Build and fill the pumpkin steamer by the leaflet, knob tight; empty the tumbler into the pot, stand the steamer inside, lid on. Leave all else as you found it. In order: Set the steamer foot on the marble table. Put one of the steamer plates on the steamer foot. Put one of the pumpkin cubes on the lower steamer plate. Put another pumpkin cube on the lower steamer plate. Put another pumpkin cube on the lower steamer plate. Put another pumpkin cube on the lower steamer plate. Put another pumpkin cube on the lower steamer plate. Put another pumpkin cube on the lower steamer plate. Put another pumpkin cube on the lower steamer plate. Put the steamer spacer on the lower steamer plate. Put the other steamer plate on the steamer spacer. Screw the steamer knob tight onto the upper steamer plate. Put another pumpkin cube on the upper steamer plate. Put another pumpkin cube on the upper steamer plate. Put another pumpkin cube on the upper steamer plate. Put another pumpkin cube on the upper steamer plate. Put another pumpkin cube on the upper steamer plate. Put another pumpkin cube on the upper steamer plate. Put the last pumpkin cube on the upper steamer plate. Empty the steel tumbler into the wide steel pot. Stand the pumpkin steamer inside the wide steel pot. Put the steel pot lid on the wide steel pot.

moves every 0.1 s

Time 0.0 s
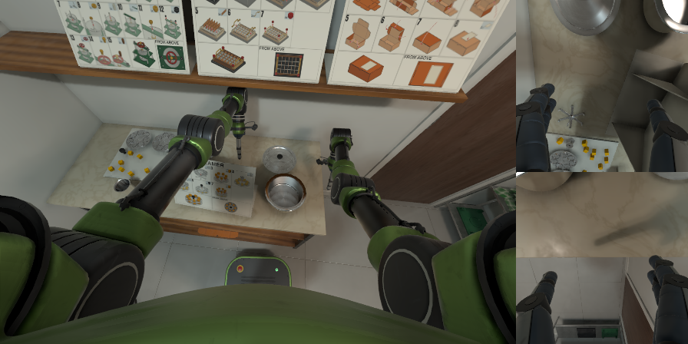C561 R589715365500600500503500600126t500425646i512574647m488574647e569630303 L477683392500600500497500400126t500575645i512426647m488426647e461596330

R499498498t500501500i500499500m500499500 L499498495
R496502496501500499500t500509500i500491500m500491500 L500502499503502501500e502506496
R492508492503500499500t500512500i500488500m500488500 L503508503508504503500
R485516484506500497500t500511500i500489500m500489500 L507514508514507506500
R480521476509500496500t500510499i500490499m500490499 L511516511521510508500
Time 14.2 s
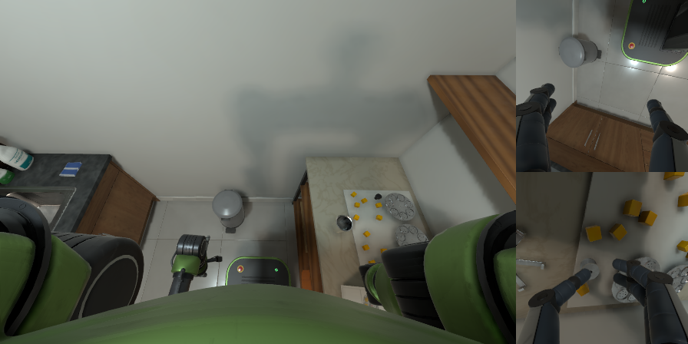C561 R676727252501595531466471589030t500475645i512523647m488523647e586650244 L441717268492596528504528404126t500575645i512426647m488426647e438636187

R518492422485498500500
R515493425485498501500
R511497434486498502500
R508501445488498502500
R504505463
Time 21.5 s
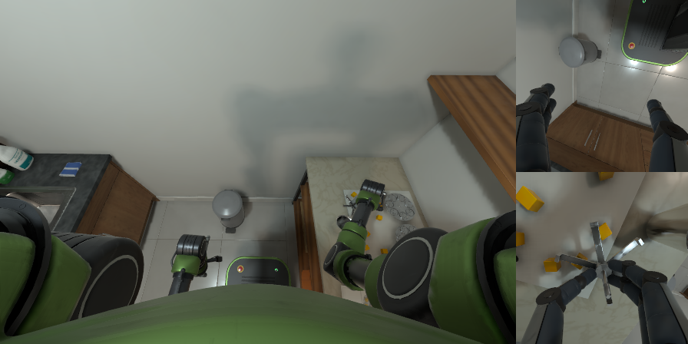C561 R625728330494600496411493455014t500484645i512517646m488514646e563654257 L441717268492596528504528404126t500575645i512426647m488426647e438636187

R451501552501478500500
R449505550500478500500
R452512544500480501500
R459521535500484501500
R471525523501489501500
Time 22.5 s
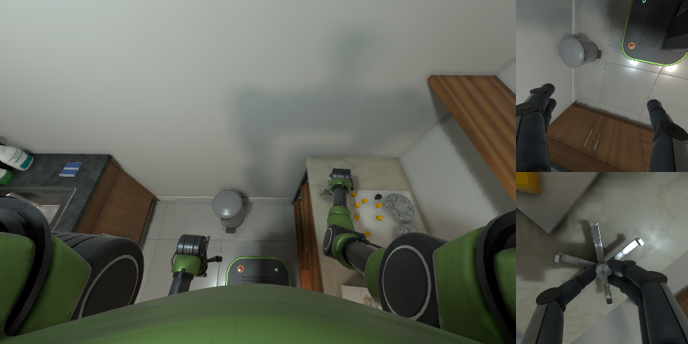C561 R600739355496600494434493425014t500484645i512517646m488514646e563651269 L441717268492596528504528404126t500575645i512426647m488426647e438636187

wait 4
R500499498
hold
hold
hold
R500504499500499501500
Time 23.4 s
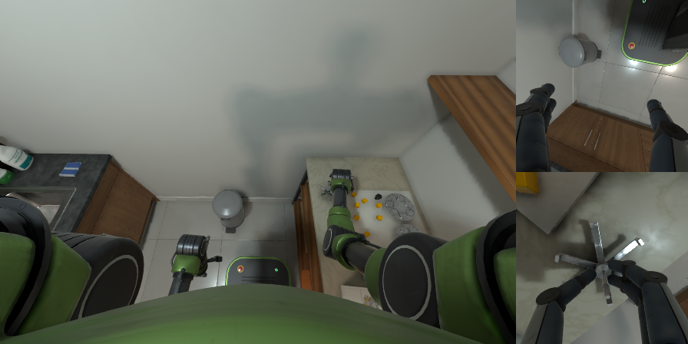C561 R600739355496600494434493425014t500484645i512517646m488514646e563651269 L441717268492596528504528404126t500575645i512426647m488426647e438636187

R500510500
R500513500
R499512499
R500507499
hold
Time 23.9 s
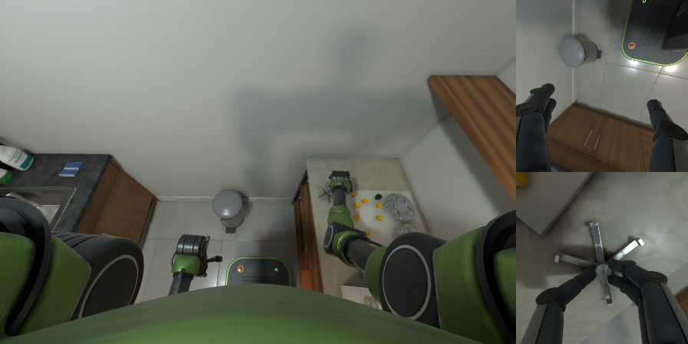C561 R600743355495600494435492425014t500484645i512517646m488514646e564651271 L441717268492596528504528404126t500575645i512426647m488426647e438636187

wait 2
R499499499t500512496i500491497m500493498
Rt500504499i500497499m500497499
Rt500499500i500501500m500501500
Rt500498500i500502500m500502500
Rt500497500i500503500m500503500
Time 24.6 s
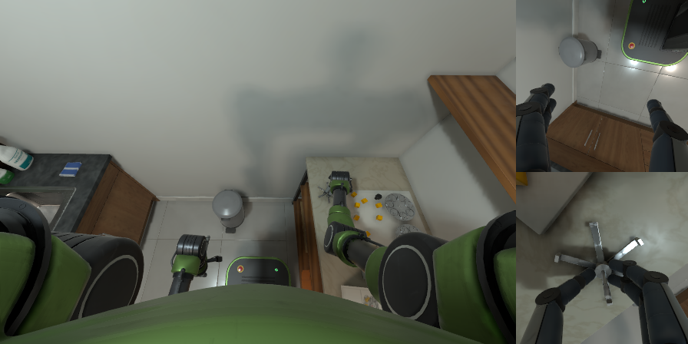C561 R600744355495600494435492424018t500481646i512519646m488515646e564651272 L441717268492596528504528404126t500575645i512426647m488426647e438636187

Rt500496500i500504500m500504500
Rt500495500i500505500m500507500
Ri500503500
Rt500497500m500505500
hold
R500498499
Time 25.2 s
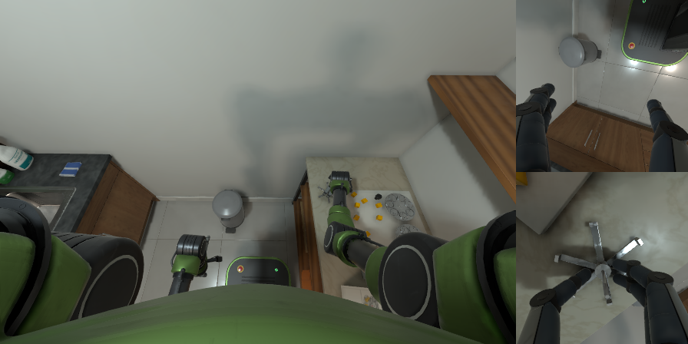C561 R600744355495600494435492424030t500476645i512523646m488523646e564651272 L441717268492596528504528404126t500575645i512426647m488426647e438636187

R500492499
R500483499
R501471499
R503462497500501500500
R512463490500503500500
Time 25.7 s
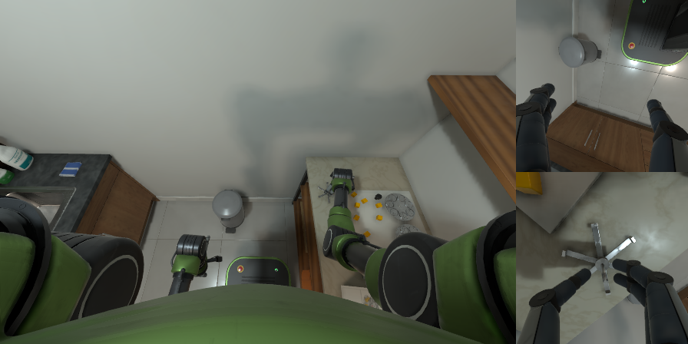C561 R601738355495600495435492425030t500476645i512523646m488524646e563652268 L441717268492596528504528404126t500575645i512426647m488426647e438636187

R523468481501505500500
R538478469501508500500
R551486460501510499500
R559493454500512499500
R564496451500513499500
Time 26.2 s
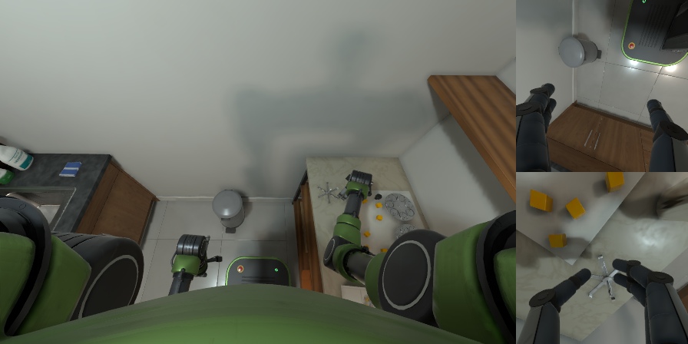C561 R616727343495600496427494432030t500476645i512523646m488524646e564654260 L441717268492596528504528404126t500575645i512426647m488426647e438636187

R565497449501514499500
R566498449501514498500
R566498449501514498500
R566497449500514497500
R566497448500514498500
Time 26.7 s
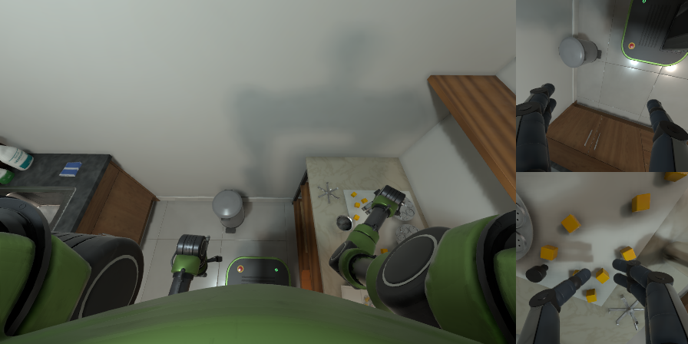C561 R643726323496600499415496448030t500476645i512523646m488524646e569654256 L441717268492596528504528404126t500575645i512426647m488426647e438636187

R565498448500514498500
R566497449500514498500
R565498449500514498500
R565497450500514497500
R562496451500514497500
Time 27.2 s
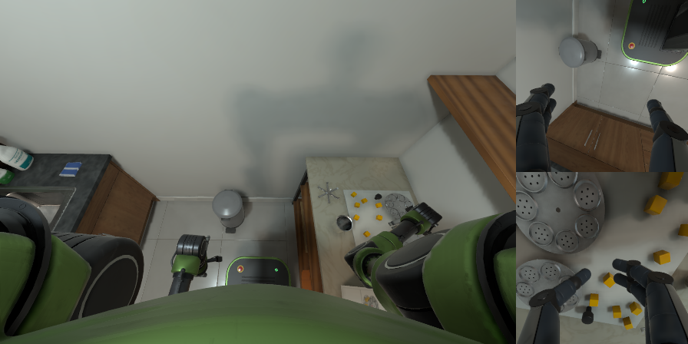C561 R668726304497600500407497464030t500476645i512523646m488524646e581651256 L441717268492596528504528404126t500575645i512426647m488426647e438636187

R556495456500512498500
R547495462500510498500
R535496472499507499500
R523497481499505499500
R512497489
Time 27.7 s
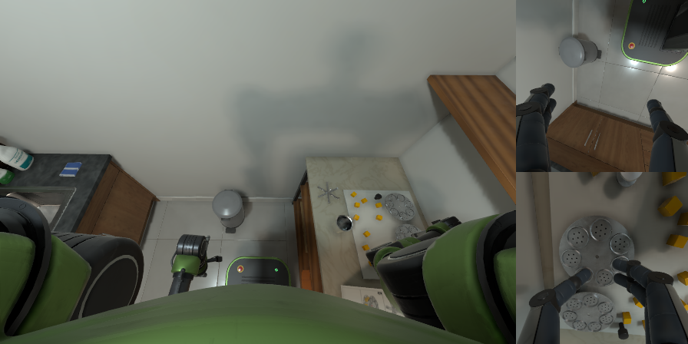C561 R689725288499600500402499479030t500476645i512523646m488524646e593646256 L441717268492596528504528404126t500575645i512426647m488426647e438636187

hold
R501498498500501499500
hold
hold
hold
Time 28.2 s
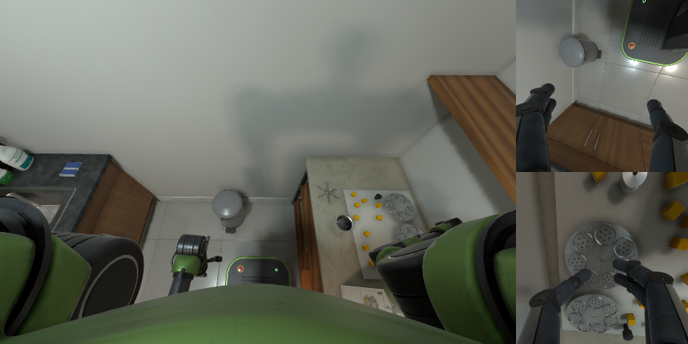C561 R690724286500600500402500481030t500476645i512523646m488524646e594645256 L441717268492596528504528404126t500575645i512426647m488426647e438636187

R499502500 L499502500
R499507500e500507500 L499508500e500508500
R499514500e500514500 L499515500e500515500
R499517500e500519500 L499518500e500518500
R499512500e500515500 L499513500e500514500
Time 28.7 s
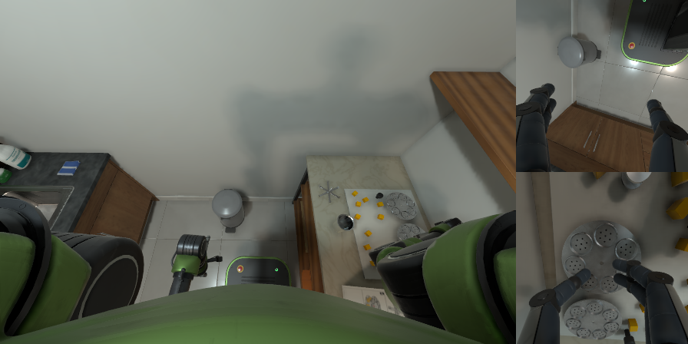C561 R690725287500600500402500481030t500476645i512523646m488524646e594645256 L441718268492596528504528404126t500575645i512426647m488426647e438636187

hold
hold
hold
R499502500t500498500i500502500m500502500
R498504500t500490500i500511500m500510500
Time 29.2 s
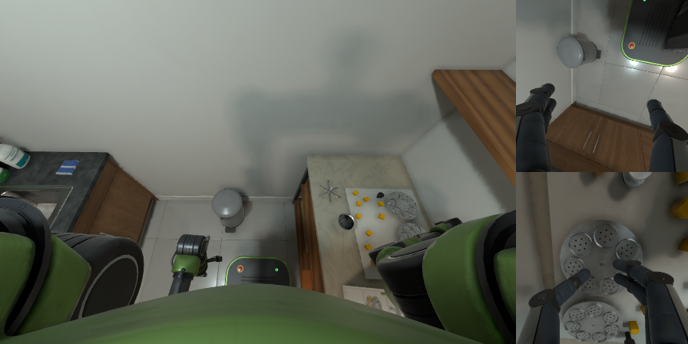C561 R690725287500600500402500481031t500475646i512523646m488524646e594645256 L441717268492596528504528404126t500575645i512426647m488426647e438636187

R498508501t500486500i500515500m500514500
R497510503
R497512503m500507500
R497513503
R498512502i500501500
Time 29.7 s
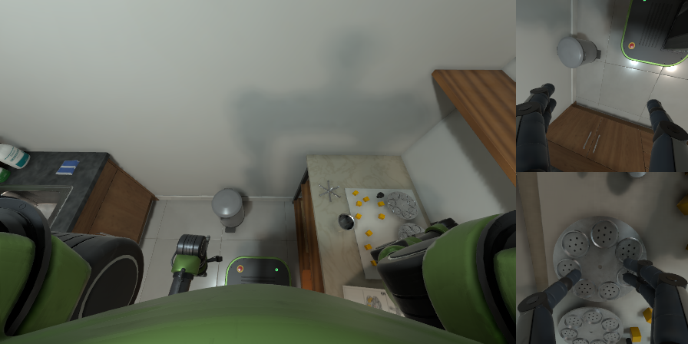C561 R690730288500600500402500481059t500462645i512538646m488538646e596645257 L441717268492596528504528404126t500575645i512426647m488426647e438636187

R499511501
R499509500
R499507500
R499505500
R498504500
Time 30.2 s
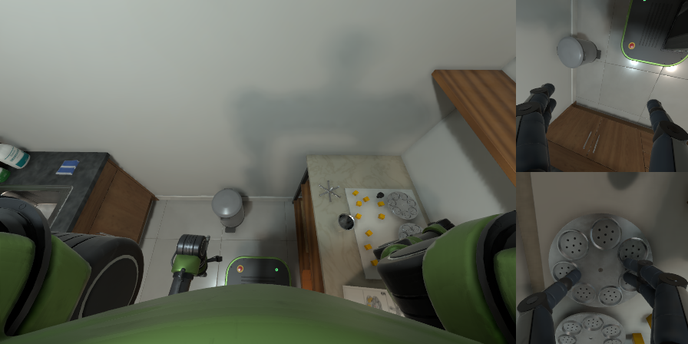C561 R690733288500600500402500481059t500461645i512538646m488538646e598644258 L441717268492596528504528404126t500575645i512426647m488426647e438636187

Rt500499500
hold
hold
Rt500508500i500492500m500492500
Rt500512500i500488500m500488500
Rt500512500
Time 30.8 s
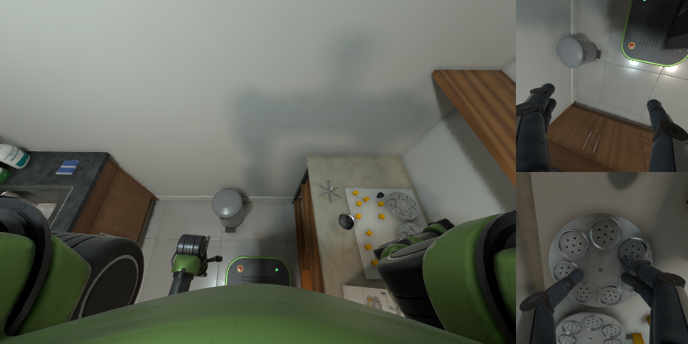C561 R690732288501600500402501480053t500465645i512536647m488534647e598643258 L441717269492596528504528404126t500575645i512426647m488426647e438636187

R498504499i500501500m500502500
Rt500513497i500491498m500491498
Rt500525492i500481495m500481495
Rt500534486i500472492m500472492
Rt500534487
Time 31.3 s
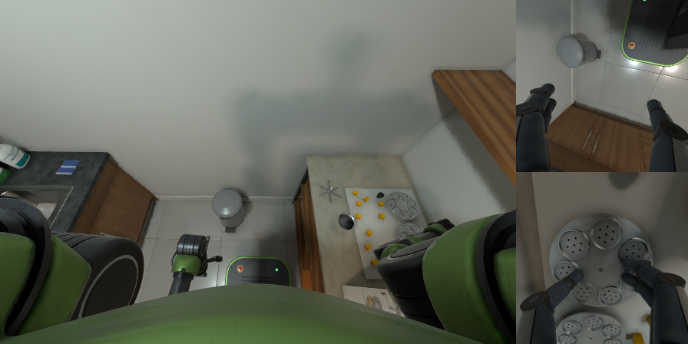C561 R690732288501600500402501480053t500466645i512536647m488535647e598643258 L441717269492596528504528404126t500575645i512426647m488426647e438636187

hold
hold
R497500499
R497493499
R495483501
R492471505500498500500
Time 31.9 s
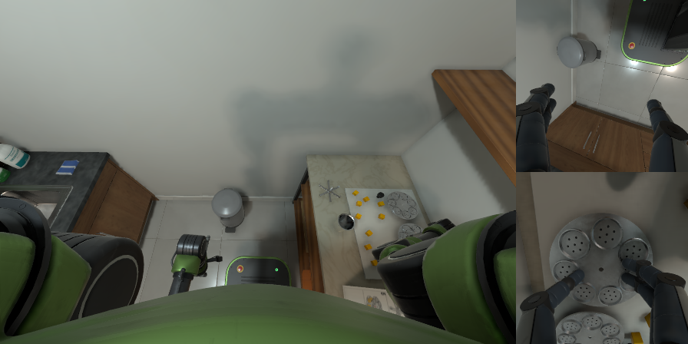C561 R689731288500600500402500480052t500466645i512536647m488535647e596644257 L441717268492596528504528404126t500575645i512426647m488426647e438636187

R481467513500496500500
R468470522500493500500
R456479530500491500500
R448486536500490500500
R445491539500489500500
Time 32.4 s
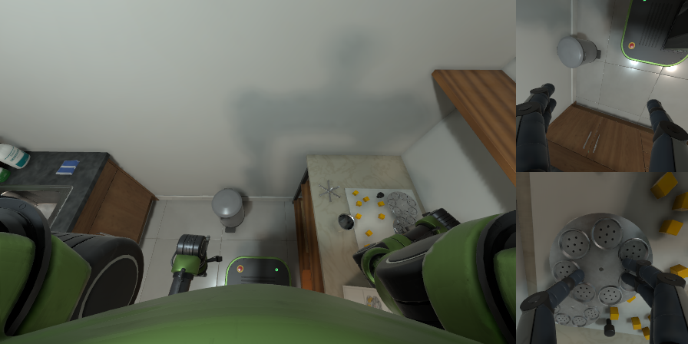C561 R677721297500600500404500471052t500466645i512536647m488535647e583650256 L441717268492596528504528404126t500575645i512426647m488426647e438636187

R443493540500488501500
R443494540500488501500
R443494540500488501500 L499500499
R446494538500489500500
R450494535501490500500
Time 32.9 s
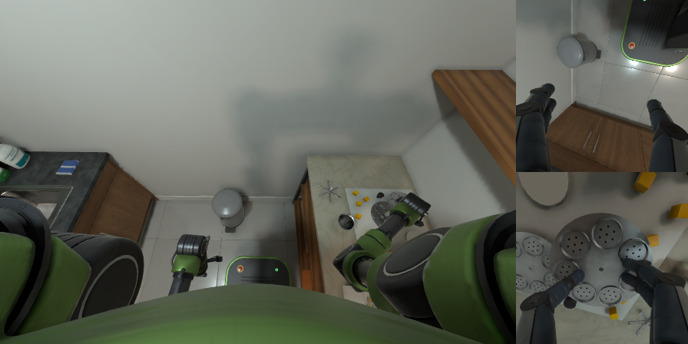C561 R657719312500600499410500457052t500466645i512536647m488535647e570654254 L441717268492596528504528404126t500575645i512426647m488426647e438636187

R459495529501492500500
R470496521501494501500
R481498513500496501500
R490499506
hold
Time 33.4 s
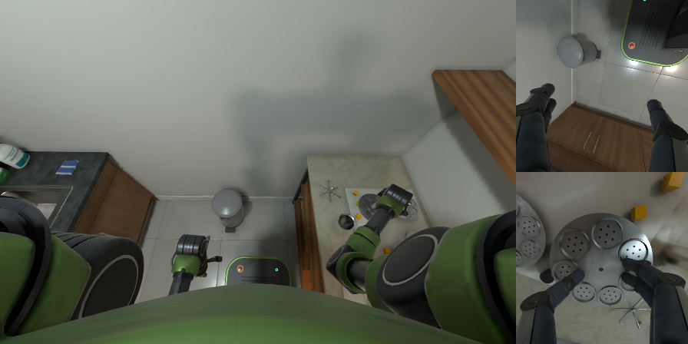C561 R643717322500600500414500449052t500466645i512536647m488535647e566654254 L441717268492596528504528404126t500575645i512426647m488426647e438636187

hold
hold
R493499505501498500500
R485499511501497500500
R472498520501494500500
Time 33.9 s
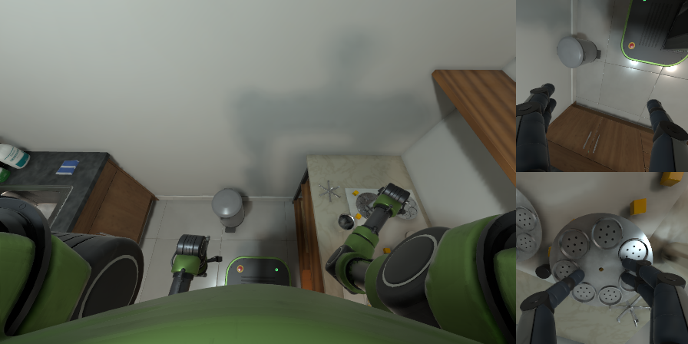C561 R640717325500600501415500447052t500466645i512536647m488535647e565655254 L441717268492596528504528404126t500575645i512426647m488426647e438636187

R461496528500492500500
R451495535500490500500
R445493540501489500500
R442493542501488500500
R441493543501487500500
